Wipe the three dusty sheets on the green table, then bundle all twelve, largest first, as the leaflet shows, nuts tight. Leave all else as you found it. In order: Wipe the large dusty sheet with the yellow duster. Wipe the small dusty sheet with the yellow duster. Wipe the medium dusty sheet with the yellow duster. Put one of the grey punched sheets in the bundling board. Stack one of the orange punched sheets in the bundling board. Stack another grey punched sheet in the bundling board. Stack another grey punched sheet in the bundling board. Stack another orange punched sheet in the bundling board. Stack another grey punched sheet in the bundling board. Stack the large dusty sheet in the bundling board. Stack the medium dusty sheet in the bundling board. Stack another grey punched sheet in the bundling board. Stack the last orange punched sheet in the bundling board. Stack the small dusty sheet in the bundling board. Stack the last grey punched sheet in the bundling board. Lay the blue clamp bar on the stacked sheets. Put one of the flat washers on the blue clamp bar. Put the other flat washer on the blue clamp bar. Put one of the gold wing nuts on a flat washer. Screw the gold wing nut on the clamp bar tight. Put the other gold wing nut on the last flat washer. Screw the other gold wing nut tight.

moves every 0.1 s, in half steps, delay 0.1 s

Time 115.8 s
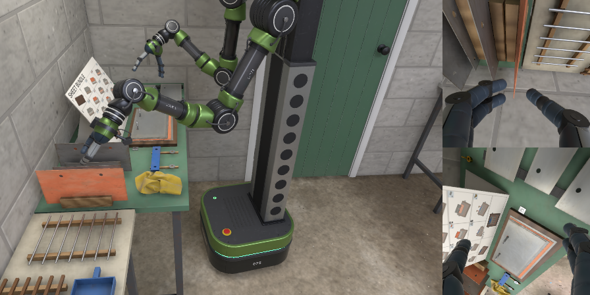C535 R419652630476592469575538554126t500425645i512574646m488574647e515652632 L407651446440579492511499401028t500523645i512478646m488478646e508642504

hold
L502500502
hold
hold
hold
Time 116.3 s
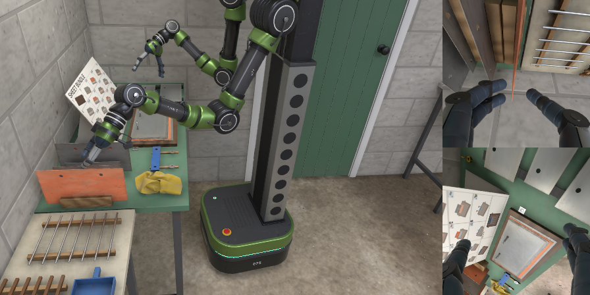C535 R419652630476592469575538554126t500425645i512574646m488574647e515652632 L407652446439579491512498401028t500523645i512478646m488478646e510642505

hold
L502498502
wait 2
L494514500t500495500i500504500m500504500
L486532501498500500500
L478546500t500495500i500504500m500504500
L476548500496500500500t500496500i500504500m500505500
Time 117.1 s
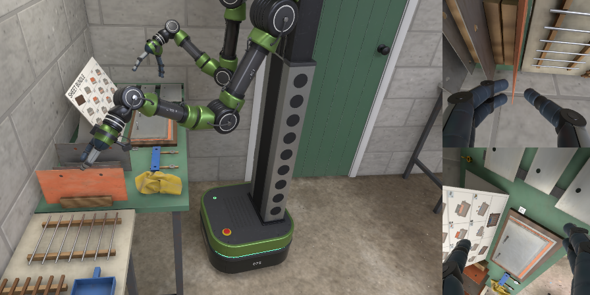C535 R419652630476592469575538554126t500425645i512574646m488574647e515652632 L405656446439579491512498401021t500519645i512481646m488481646e510642505

L478548500t500497499i500502500m500502500
L480544500t500489496i500508498m500508498
L488530501498500500500t500498500i500501500m500502500
L494514500t500493498i500505498m500506498
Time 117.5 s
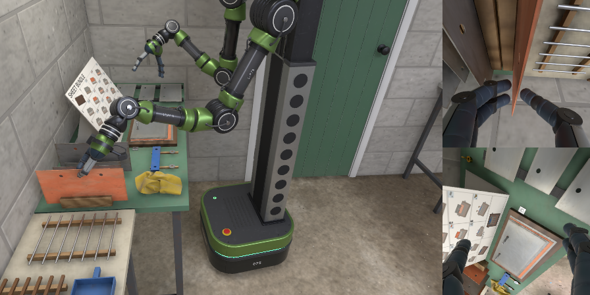C535 R419652630476592469575538554126t500425645i512574646m488574647e515652632 L401664445439579490512496401008t500512643i512486646m488486646e509642505

Lt500505502i500498501m500498501
hold
hold
Lt500497501i500503501m500504501
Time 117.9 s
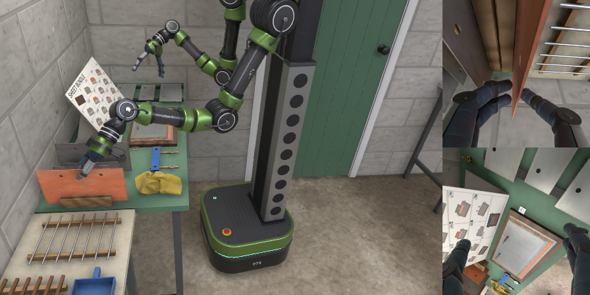C535 R419652630476592469575538554126t500425645i512574646m488574647e515652632 L401665445439579489512496401012t500514645i512486646m488486646e508642505

Lm500504500
Li500505500m500505500
Lt500495500i500505500m500506500
Lt500495500i500505500
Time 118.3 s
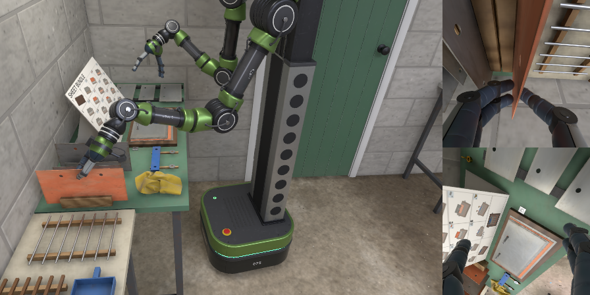C535 R419652630476592469575538554126t500425645i512574646m488574647e515652632 L401665445439579489512496401004t500511646i512489647m488490647e508642505

Lt500495500i500505500m500505500
Lt500494497i500505498m500505498
L502498500t500482489i500514492m500515492
L502484500t500471480i500523486m500524486
L502458500t500469478i500525485m500526484
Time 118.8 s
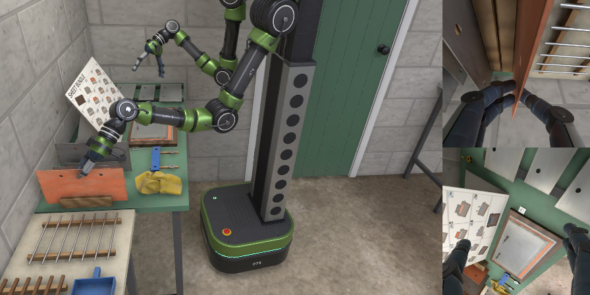C535 R419652630476592469575538554126t500425645i512574646m488574647e515652632 L401665446439579489512496401000t500507645i512492647m488493647e508642505

L504426502i500525486
L510400503
L521386516500506502500
L531382538500516502500
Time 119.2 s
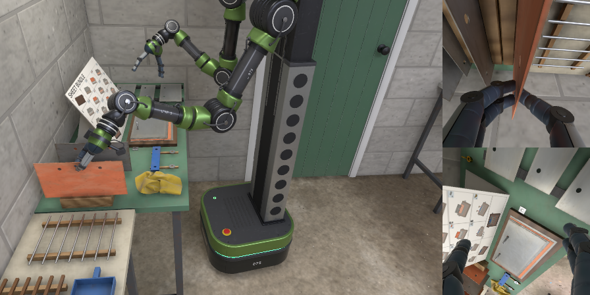C535 R419652630476592469575538554126t500425645i512574646m488574647e515652632 L401657446439579489512496401000t500506644i512493646m488494646e507641505

L541386561500526504500
L547394578500532506500t500472481i500526485
L552404590499538506500
L552416600499540506500
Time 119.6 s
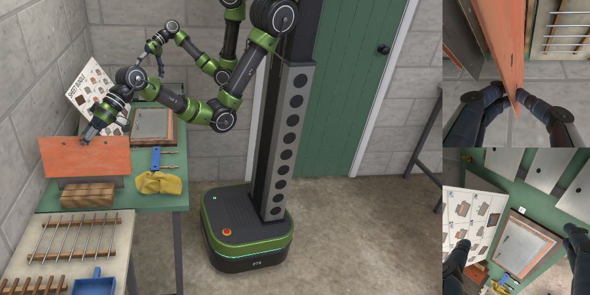C535 R419652630476592469575538554126t500425645i512574646m488574647e515652632 L407638454437577497500496400000t500505644i512492646m488494646e508642505

L551432610499544506500
L548446618500546506500
L546466625500548504500
L545482629498548502500
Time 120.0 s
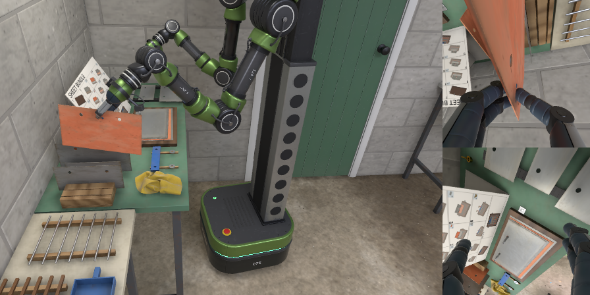C535 R419652630476592469575538554126t500425645i512574646m488574647e515652632 L415625472435575512476495403000t500505644i512492646m488494646e512644508

L543498631498548502500
L541510631498548502500
L537520629498546500500
L535528630498546500500
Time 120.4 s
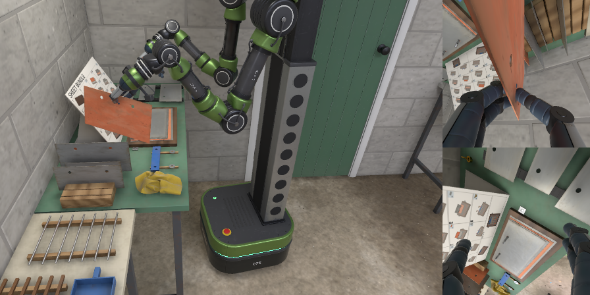C535 R419652630476592469575538554126t500425645i512574646m488574647e515652632 L422624494440575528451493413000t500505644i512492646m488494646e519648514

L533534630500546498500
L533538628500544498500
L531540628500544498500
L530542626498544498500
